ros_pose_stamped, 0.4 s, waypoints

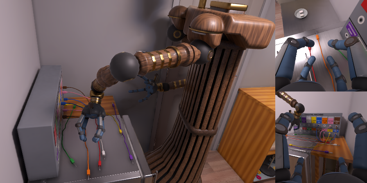R 318 -180 155, 88 45 17, 44 -59 -68, 195, tips 0 -110 179, 109 0 179, 0 109 179, -109 0 179. L 603 377 124, 7 72 -69, 75 41 51, 62, tips 0 41 179, 40 0 179, 0 -41 179, -40 0 179. Base. Camera 485 1170 810, -11 -88 -45, -99 7 10
right_pose: {position: {x: 0.3181, y: -0.1805, z: 0.1551}, orientation: {x: -0.637, y: 0.091, z: -0.624, w: 0.443}}
right_gripper: {position: 0.1954}
right_thumb: {thumb_x: 0.0000, thumb_y: -0.1096, thumb_z: 0.1789}
right_index: {index_x: 0.1094, index_y: 0.0000, index_z: 0.1790}
right_middle: {middle_x: 0.0000, middle_y: 0.1094, middle_z: 0.1790}
right_ring: {ring_x: -0.1094, ring_y: 0.0000, ring_z: 0.1790}
left_pose: {position: {x: 0.6031, y: 0.3774, z: 0.1236}, orientation: {x: -0.395, y: -0.829, z: -0.372, w: 0.132}}
left_gripper: {position: 0.0620}
left_thumb: {thumb_x: 0.0000, thumb_y: 0.0410, thumb_z: 0.1785}
left_index: {index_x: 0.0403, index_y: -0.0005, index_z: 0.1786}
left_middle: {middle_x: -0.0003, middle_y: -0.0406, middle_z: 0.1787}
left_ring: {ring_x: -0.0404, ring_y: -0.0002, ring_z: 0.1788}
base: {forward: 0.0000, left: 0.0000, turn_left: 0.000}

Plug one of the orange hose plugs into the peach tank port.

right_pose: {position: {x: 0.3181, y: -0.1798, z: 0.1552}, orientation: {x: -0.637, y: 0.092, z: -0.624, w: 0.444}}
left_pose: {position: {x: 0.5963, y: 0.4674, z: 0.0864}, orientation: {x: -0.288, y: -0.875, z: -0.347, w: 0.177}}
left_gripper: {position: 0.0618}
left_thumb: {thumb_x: 0.0000, thumb_y: 0.0411, thumb_z: 0.1785}
left_index: {index_x: 0.0404, index_y: -0.0004, index_z: 0.1786}
left_middle: {middle_x: -0.0003, middle_y: -0.0410, middle_z: 0.1787}
left_ring: {ring_x: -0.0406, ring_y: -0.0002, ring_z: 0.1787}
base: {forward: 0.0000, left: -0.0001, turn_left: 0.000}
